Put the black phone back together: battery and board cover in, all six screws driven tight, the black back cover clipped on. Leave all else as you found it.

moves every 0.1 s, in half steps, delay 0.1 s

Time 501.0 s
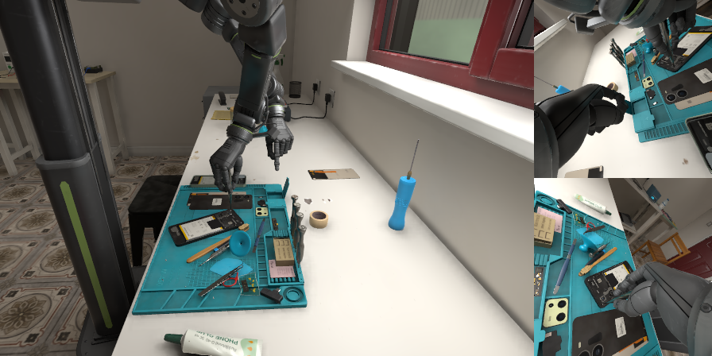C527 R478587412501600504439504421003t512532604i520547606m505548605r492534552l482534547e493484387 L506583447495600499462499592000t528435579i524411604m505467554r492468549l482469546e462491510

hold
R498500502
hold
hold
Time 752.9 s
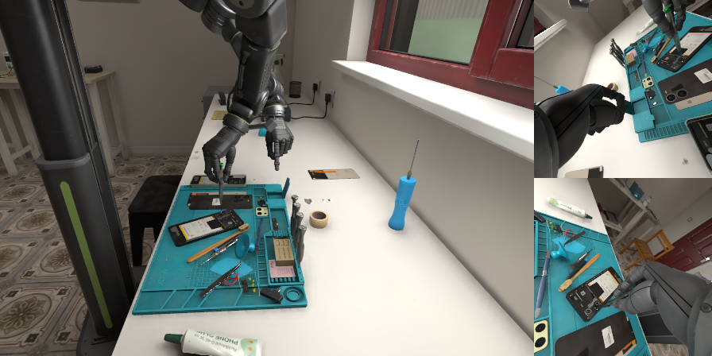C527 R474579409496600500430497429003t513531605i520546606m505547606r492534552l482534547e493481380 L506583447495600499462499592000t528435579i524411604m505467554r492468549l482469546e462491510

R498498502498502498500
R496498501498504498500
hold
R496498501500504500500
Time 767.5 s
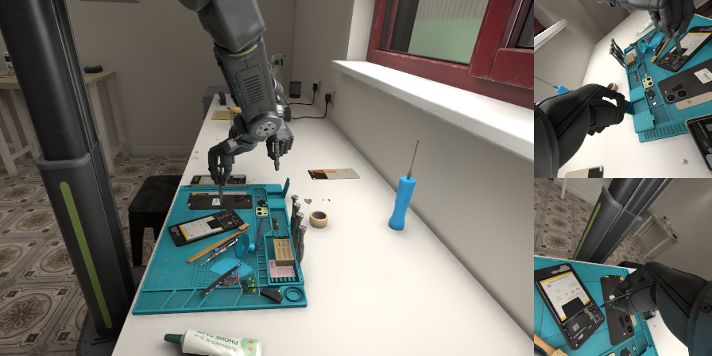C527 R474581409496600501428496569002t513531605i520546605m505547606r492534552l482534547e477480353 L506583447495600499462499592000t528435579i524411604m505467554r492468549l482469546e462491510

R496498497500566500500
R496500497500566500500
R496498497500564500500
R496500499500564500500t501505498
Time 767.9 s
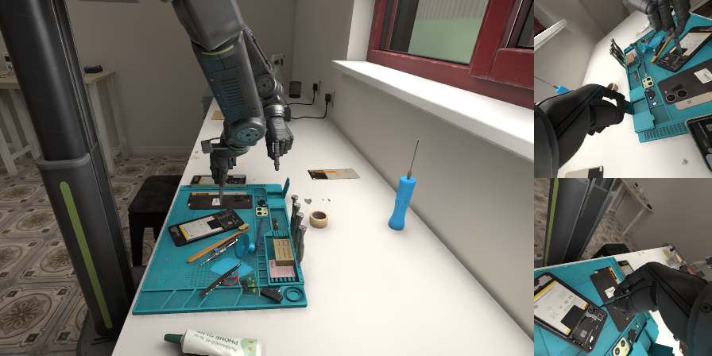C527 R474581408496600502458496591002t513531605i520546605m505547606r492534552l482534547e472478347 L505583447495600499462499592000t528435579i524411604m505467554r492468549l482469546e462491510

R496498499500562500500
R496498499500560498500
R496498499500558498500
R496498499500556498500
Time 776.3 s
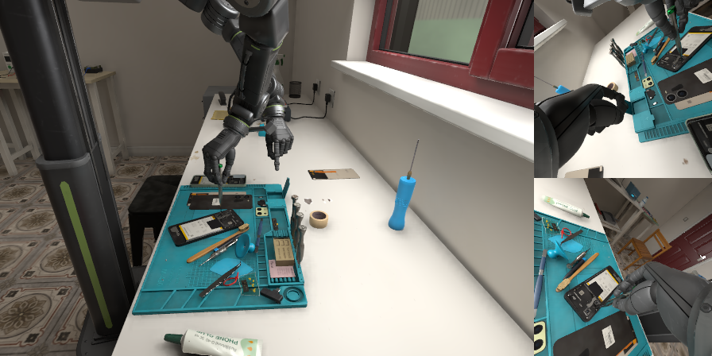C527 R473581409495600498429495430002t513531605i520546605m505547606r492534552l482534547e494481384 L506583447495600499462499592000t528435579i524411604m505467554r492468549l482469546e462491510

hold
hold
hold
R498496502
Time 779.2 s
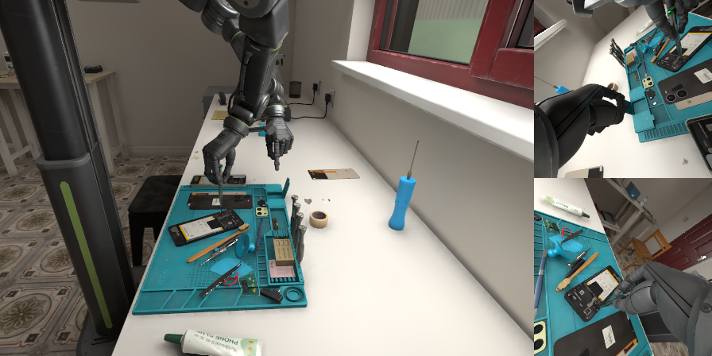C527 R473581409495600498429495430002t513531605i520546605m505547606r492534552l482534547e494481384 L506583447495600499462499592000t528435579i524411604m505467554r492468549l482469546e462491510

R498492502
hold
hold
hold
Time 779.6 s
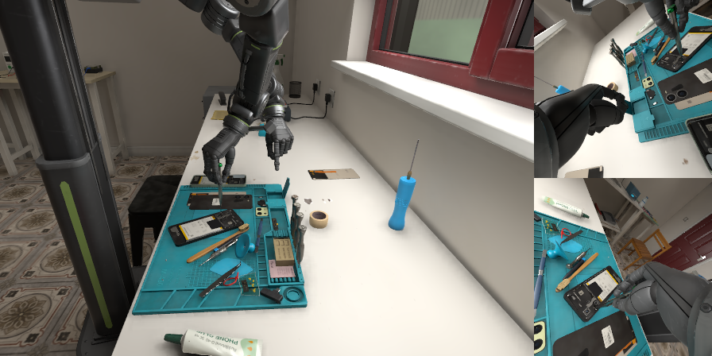C527 R473580409495600498429495430002t513531605i520546605m505547606r492534552l482534547e495480384 L506583447495600499462499592000t528435579i524411604m505467554r492468549l482469546e462491510

hold
hold
hold
hold
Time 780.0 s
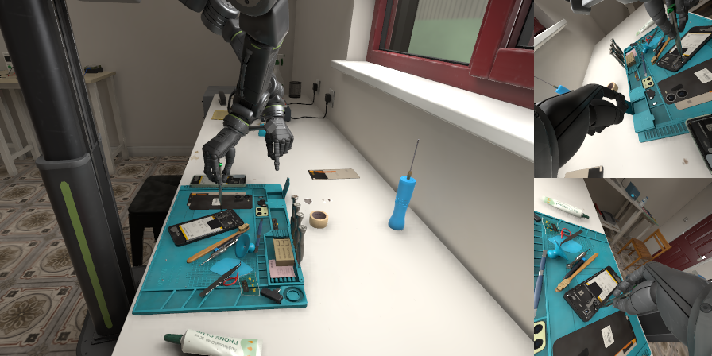C527 R473580409495600498429495430002t513531605i520546605m505547606r492534552l482534547e495480384 L506583447495600499462499592000t528435579i524411604m505467554r492468549l482469546e462491510

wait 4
R498500500
R498502500
R498504500
hold
hold
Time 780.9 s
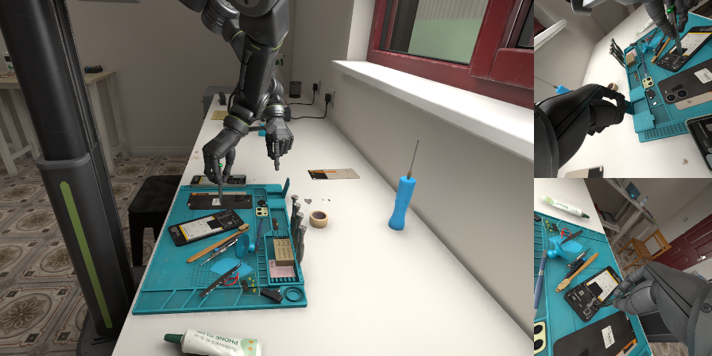C527 R473581409495600498429495430002t513531605i520546605m505547606r492534552l482534547e494481384 L506583447495600499462499592000t528435579i524411604m505467554r492468549l482469546e462491510

hold
hold
hold
hold
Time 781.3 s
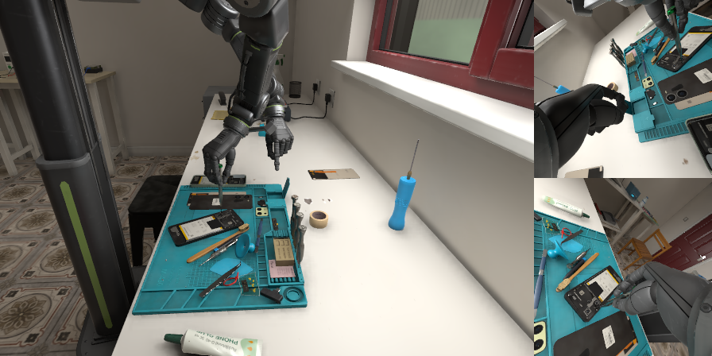C527 R473581409495600498429495430002t513531605i520546605m505547606r492534552l482534547e494481384 L506583447495600499462499592000t528435579i524411604m505467554r492468549l482469546e462491510

hold
hold
R498496502
R498494502
R498492502
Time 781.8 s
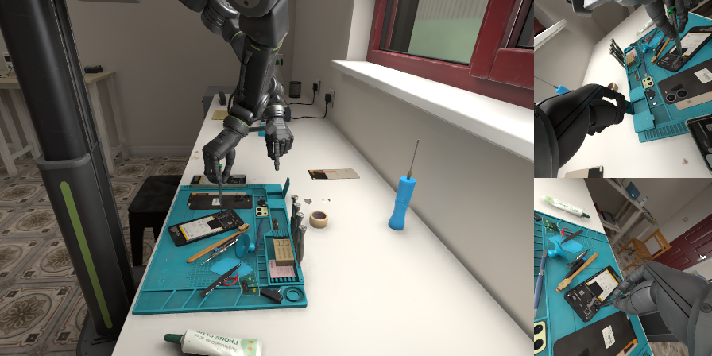C527 R473580409495600498429495430002t513531605i520546605m505547606r492534552l482534547e494480384 L506583447495600499462499592000t528435579i524411604m505467554r492468549l482469546e462491510

hold
hold
hold
R496498501
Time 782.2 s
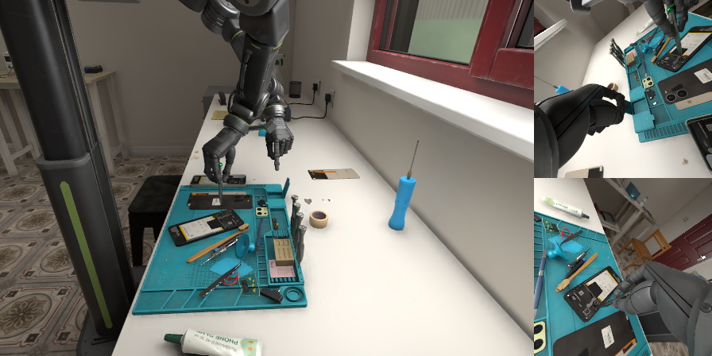C527 R473580409495600498429495430002t513531605i520546605m505547606r492534552l482534547e495480384 L506583447495600499462499592000t528435579i524411604m505467554r492468549l482469546e462491510

hold
hold
R498498502
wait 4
R498500500
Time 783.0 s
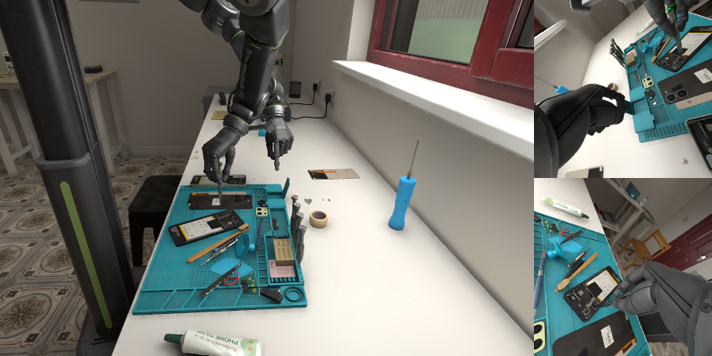C527 R473580409495600498429495430002t513531605i520546605m505547606r492534552l482534547e495480384 L506583447495600499462499592000t528435579i524411604m505467554r492468549l482469546e462491510

hold
R498502500
R498502502
R498502502
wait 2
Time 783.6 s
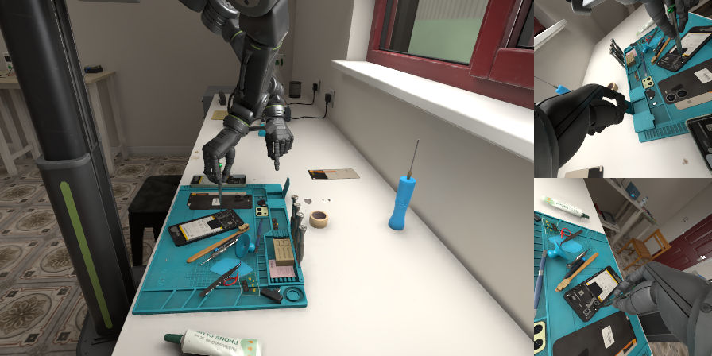C527 R473580409495600498429495430002t513531605i520546605m505547606r492534552l482534547e494480384 L506583447495600499462499592000t528435579i524411604m505467554r492468549l482469546e462491510

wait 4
R498500500
hold
R498502500
hold
R498502502500508500500
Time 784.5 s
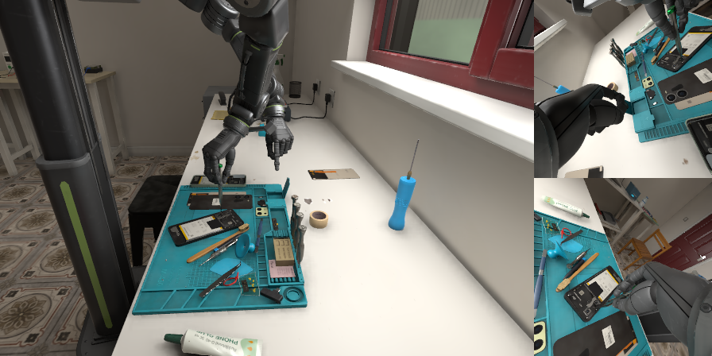C527 R473581409495600498429495430002t513531605i520546605m505547606r492534552l482534547e494481384 L506583447495600499462499592000t528435579i524411604m505467554r492468549l482469546e462491510

R498502502500516500500
R498502500500530500500
R498502498500544500500
R498500498500560500500
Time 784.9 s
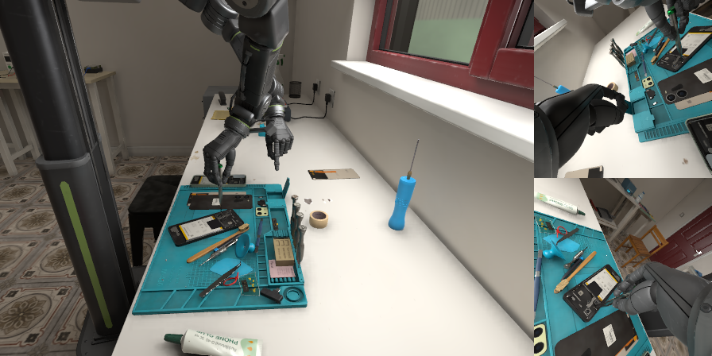C527 R473581409495600498422495438002t513531605i520546605m505547606r492534552l482534547e493481381 L505583447495600499462499592000t528435579i524411604m505467554r492468549l482469546e462491510

R498500498500572500500
R498500498500580500500e482496447
R498500498500582500500
R498500498500584500500
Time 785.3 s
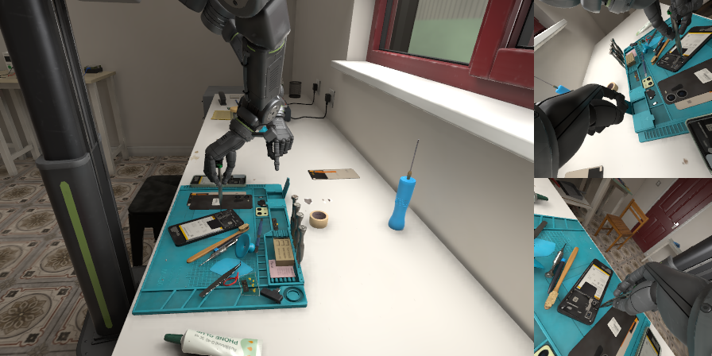C527 R473581409494600500404495472002t513531605i520546605m505547606r492534552l482534547e491480373 L506583447495600499462499592000t528435579i524411604m505467554r492468549l482469546e462491510

R498500498500582500500
R498500498500582500500
R496500497500580500500
R496500497500580498500
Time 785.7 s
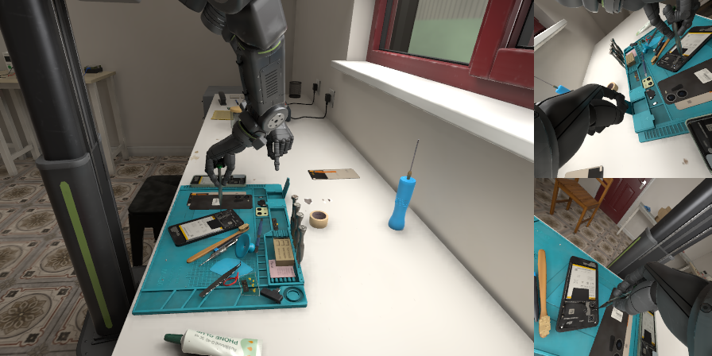C527 R473581409495600502402494517002t513531605i520546605m505547606r492534552l482534547e486480363 L506583447495600499462499592000t528435579i524411604m505467554r492468549l482469546e462491510

R496500497500578500500
R496500497500576500500
R496500497500574500500
R496500499500574498500
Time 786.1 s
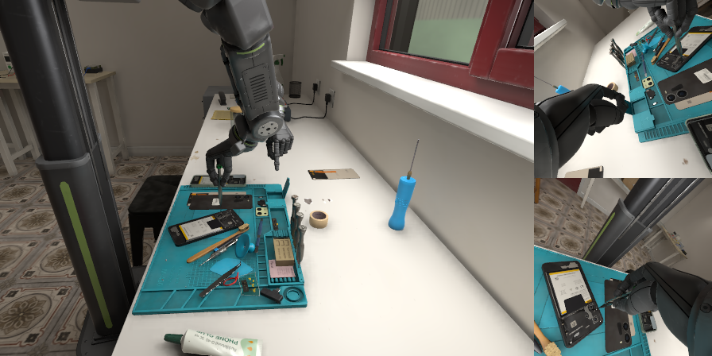C527 R473581408496600504417495556002t513531605i520546605m505547606r492534552l482534547e480479354 L505583446495600499462499592000t528435579i524411604m505467554r492468549l482469546e462491510

R496500499500572498500
R496500499500570500500
R494500499500566500500
R494500499500564500500
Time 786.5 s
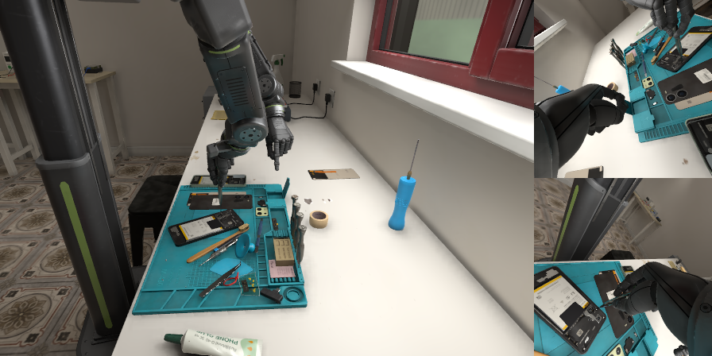C527 R473581408498600505445495584002t513531605i520546605m505547606r492534552l482534547e474478348 L505583446495600499462499592000t528435579i524411604m505467554r492468549l482469546e462491510

R496500499500560498500
R496500499500558498500
R496500501500556500500
R496500501500554500500
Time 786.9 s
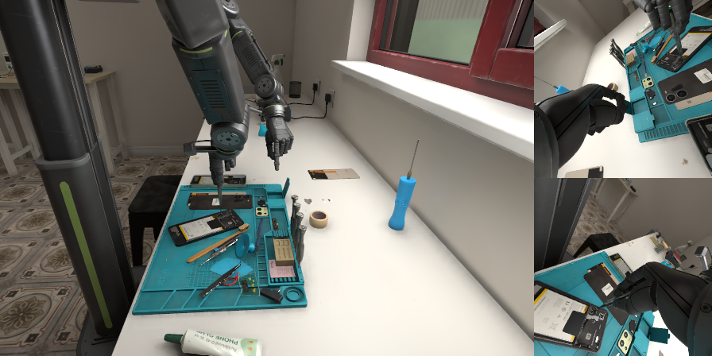C527 R473581408500600505476495597002t513531605i520546605m505547606r492534552l482534547e469477344 L505583447495600499462499592000t528435579i524411604m505467554r492468549l482469546e462491510

R493500503500552500500
R496500501500550498500
R496500501500550498500
R496500501500550498500
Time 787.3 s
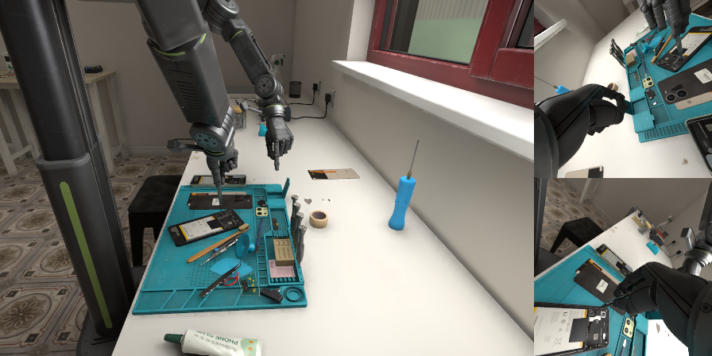C527 R472581408501600505504495600002t513531605i520546605m505547606r492534552l482534547e463478341 L505583447495600499462499592000t528435579i524411604m505467554r492468549l482469546e462491510

R496500501500554500500
R496500501500560500500
R495500503500568500500
R495500503500572498500
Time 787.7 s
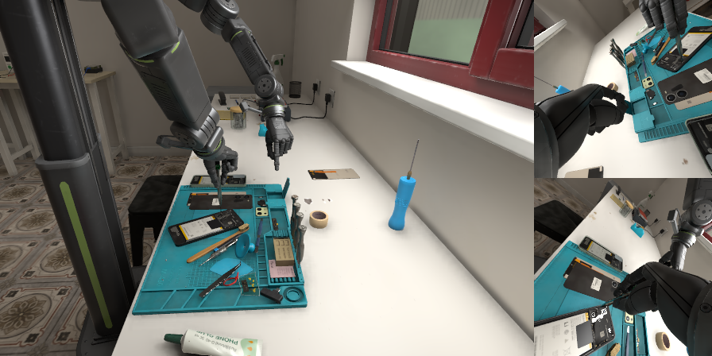C527 R472581408503600504534495594002t513531605i520546605m505547606r492534552l482534547e456481338 L505583446495600499462499592000t528435579i524411604m505467554r492468549l482469546e462491510

R493500505500574498500
R495500503500572498500
R495500503500570500500
R495500503500570500500
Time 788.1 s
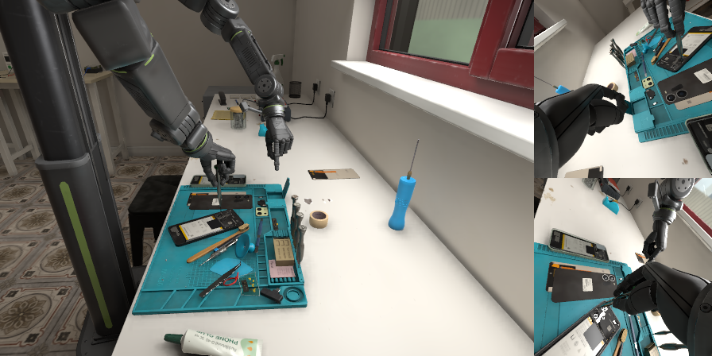C527 R472581408504600503568495574002t513531605i520546605m505547606r492534552l482534547e451485338 L505583447495600499462499592000t528435579i524411604m505467554r492468549l482469546e462491510

R495500505500568500500
R495500503500564500500e483536518
R495500503498558500500
R497500504498548498500
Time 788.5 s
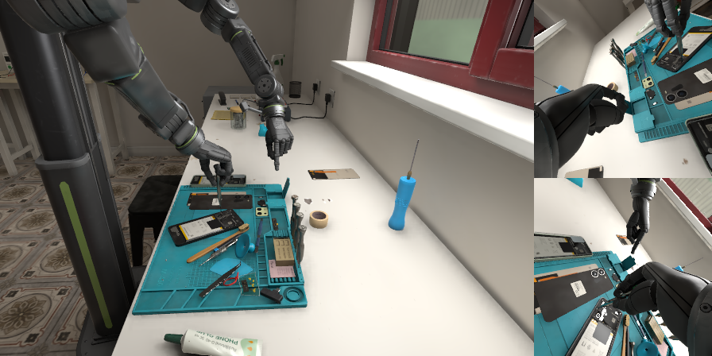C527 R471581409505600502590495544002t513531605i520546605m505547606r492534552l482534547e448490340 L505583447495600499462499592000t528435579i524411604m505467554r492468549l482469546e462491510

R498500502498536498500
R497500504500522500500
R498500502500512500500
hold
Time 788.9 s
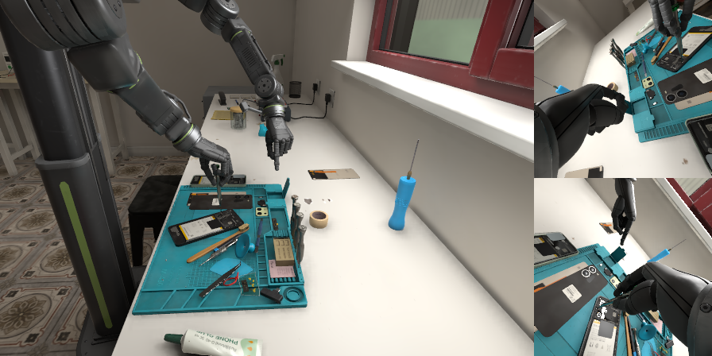C527 R471581409505600500596495526002t513531605i520546605m505547606r492534552l482534547e446493342 L505583447495600499462499592000t528435579i524411604m505467554r492468549l482469546e462491510

R498500502
hold
hold
R498496502
R498494502
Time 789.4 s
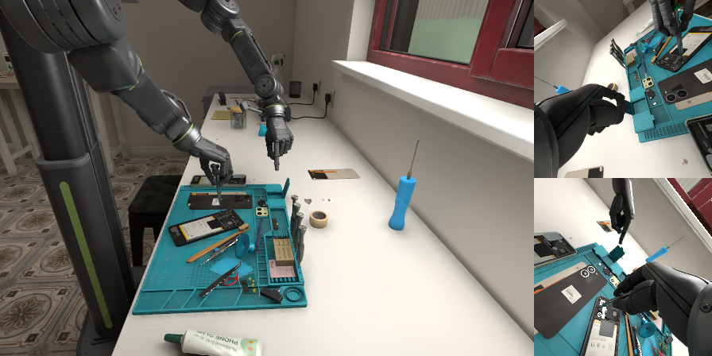C527 R471581409505600500597495525002t513531605i520546605m505547606r492534552l482534547e446493342 L505583446495600499462499592000t528435579i524411604m505467554r492468549l482469546e462491510

R498488502
R498486502500496500500
R498488500500482500500
R496492499500464500500
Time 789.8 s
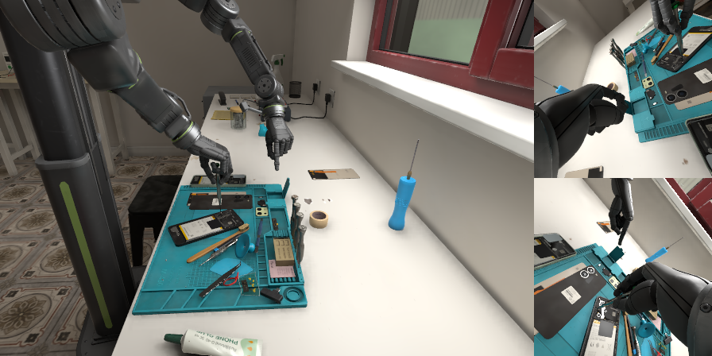C527 R471579409505600500596495526002t513531605i520546605m505547606r492534552l482534547e446492341 L505583446495600499462499592000t528435579i524411604m505467554r492468549l482469546e462491510

R496496497500448500500
R496498497500438500500
R499500496500430500500
R499500496500422500500
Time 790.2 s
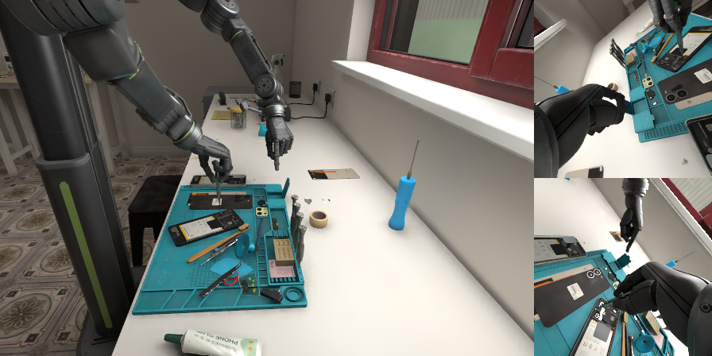C527 R471579409505600501586495551002t513531605i520546605m505547606r492534552l482534547e449486338 L505583446495600499462499592000t528435579i524411604m505467554r492468549l482469546e462491510

R500498498502412500500
R501498496502402500500
R503498496502390500500
R502498498502382500500
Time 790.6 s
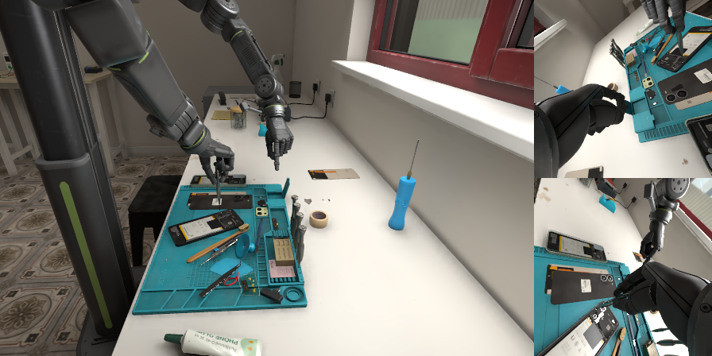C527 R471579408504600504551495586002t513531605i520546605m505547606r492534552l482534547e454480337 L505583446495600499462499592000t528435579i524411604m505467554r492468549l482469546e462491510

R504498501502372500500e607462541
R506498499502366500500
R507498493498358500500
R507500493496356499500
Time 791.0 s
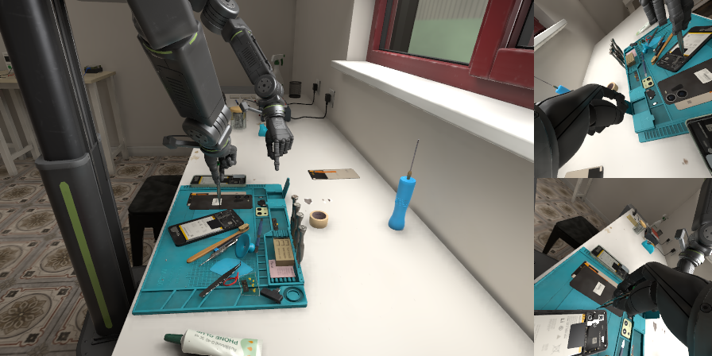C527 R472579409501600508483493598002t513531605i520546605m505547606r492534552l482534547e470476344 L506583447495600499462499592000t528435579i524411604m505467554r492468549l482469546e462491510

R509498495496354499500
R508500499496356501500
R508498503498362502500
R505498505498368502500
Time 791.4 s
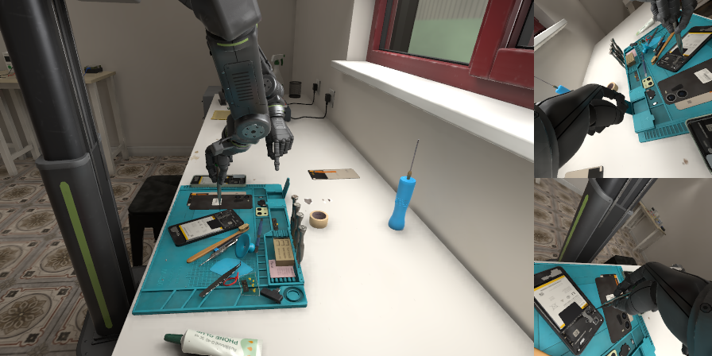C527 R473579408496600505418494557002t513531605i520546605m505547606r492534552l482534547e483477357 L506583446495600499462499592000t528435579i524411604m505467554r492468549l482469546e462491510

R503498507498376500500
R501498508498384500500e539518587
R501500508498396500500e525522573
R501500508498406500500
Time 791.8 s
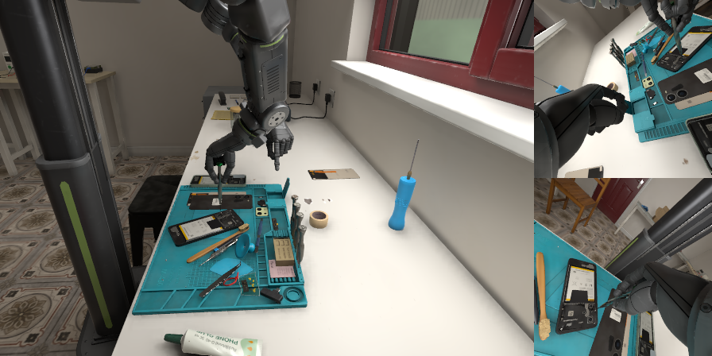C527 R473579408493600501401493492002t513531605i520546605m505547606r492534552l482534547e490479371 L506583447495600499462499592000t528435579i524411604m505467554r492468549l482469546e462491510

R499500508498416500500
R497498508498424500500
R497498508498432500500
R497498508500440498500
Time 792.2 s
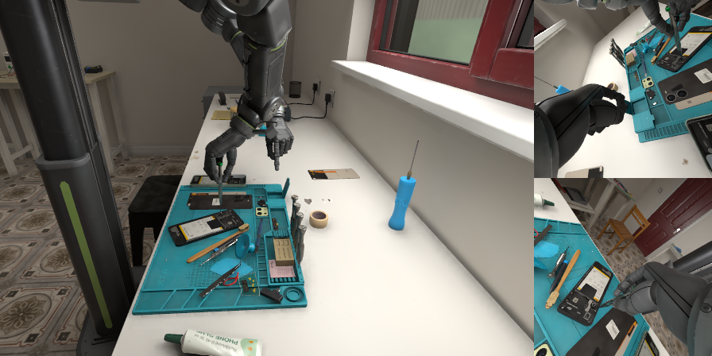C527 R473579409493600498415493448002t513531605i520546605m505547606r492534552l482534547e493480380 L506583446495600499462499592000t528435579i524411604m505467554r492468549l482469546e462491510

R497500506500458500500
hold
hold
hold
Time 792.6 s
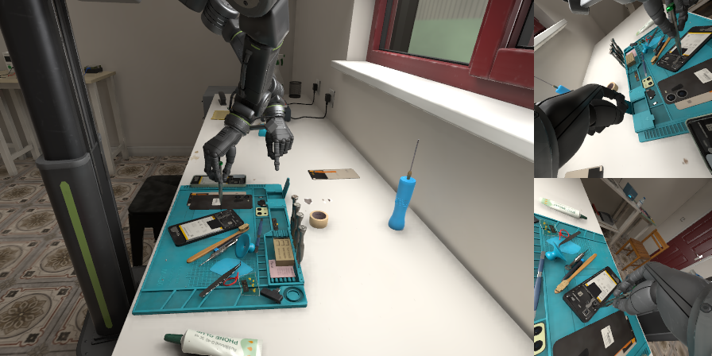C527 R473579410494600496429493430002t513531605i520546605m505547606r492534552l482534547e494481384 L506583447495600499462499592000t528435579i524411604m505467554r492468549l482469546e462491510

hold
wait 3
R498502502
R498504502
R498508502
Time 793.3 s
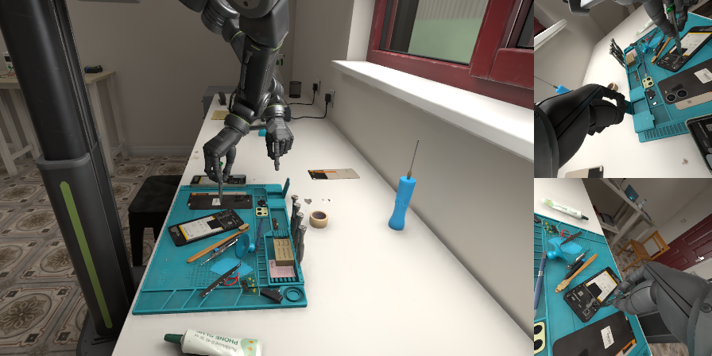C527 R474580410494600496429493430002t513531605i520546605m505547606r492534552l482534547e494481384 L506583447495600499462499592000t528435579i524411604m505467554r492468549l482469546e462491510

hold
hold
hold
hold
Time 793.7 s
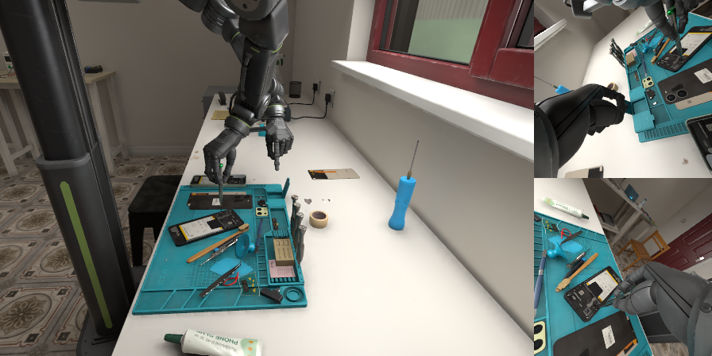C527 R474581410494600496429493430002t513531605i520546605m505547606r492534552l482534547e494482385 L506583447495600499462499592000t528435579i524411604m505467554r492468549l482469546e462491510

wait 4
R496500501
R496502501
R496502501500502498500
R498502500500508498500
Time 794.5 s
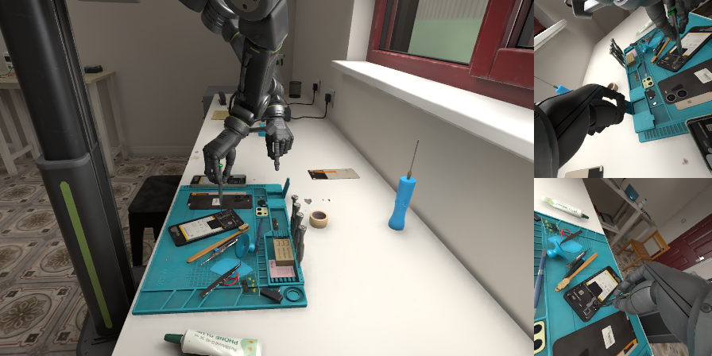C527 R473581410494600496429493430002t513531605i520546605m505547606r492534552l482534547e494482385 L506583447495600499462499592000t528435579i524411604m505467554r492468549l482469546e462491510

R498502500500516500500
R500502498500530500500
R500502498500544500500
R501502496500562500500
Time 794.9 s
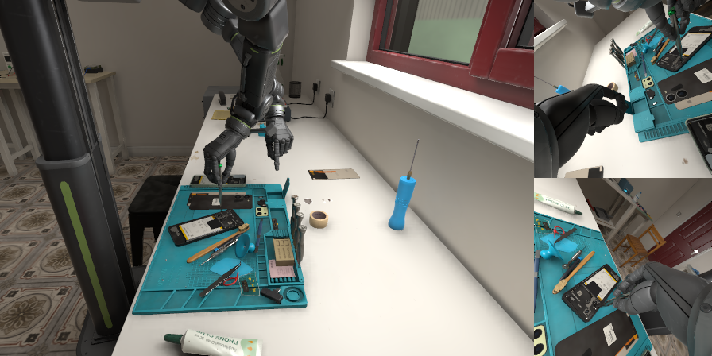C527 R473581410494600497420493441002t513531605i520546605m505547606r492534552l482534547e493482382 L505583447495600499462499592000t528435579i524411604m505467554r492468549l482469546e462491510

R501502496500574500500
R499500496500586500500
R501500494500592500500
R499500494500596500500
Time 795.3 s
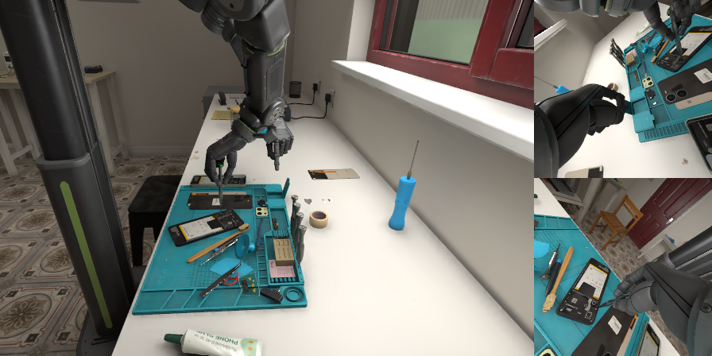C527 R473581409493600500402493480002t513531605i520546605m505547606r492534552l482534547e490482372 L506583447495600499462499592000t528435579i524411604m505467554r492468549l482469546e462491510

R499500494500596500500
R497500493500594500500
R499500496500592500500
R497500495500590500500
